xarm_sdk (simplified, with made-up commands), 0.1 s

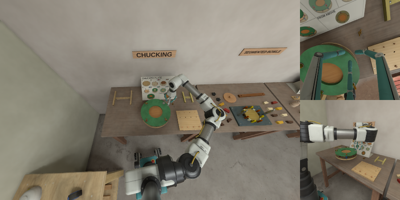R 566 -294 130, -1 1 -100, -84 -54 0, 38, tips 0 -26 200, 21 13 199, -22 13 200. Base. Head -10 58. Camera 90 -21 1006, 52 -9 -85, -17 -98 0
arm.set_servo_cartesian([566.1, -293.5, 129.8, 180.0, 0.6, -57.0])
arm.set_gripper_position(183)
arm.move_thumb(0.0, -25.6, 199.6)
arm.move_index(21.4, 12.8, 199.2)
arm.move_middle(-21.7, 12.7, 199.8)
base.move(0.0, 0.0, 0.0)
head.move(-10.0, 58.0)

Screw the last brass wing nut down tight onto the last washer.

arm.set_servo_cartesian([600.8, -361.2, 106.5, 180.1, 0.1, -41.5])
arm.set_gripper_position(184)
arm.move_thumb(0.0, -26.1, 199.5)
arm.move_index(21.7, 12.9, 199.2)
arm.move_middle(-21.4, 12.6, 199.7)
base.move(0.0, -0.2, 0.0)
head.move(-9.9, 58.0)
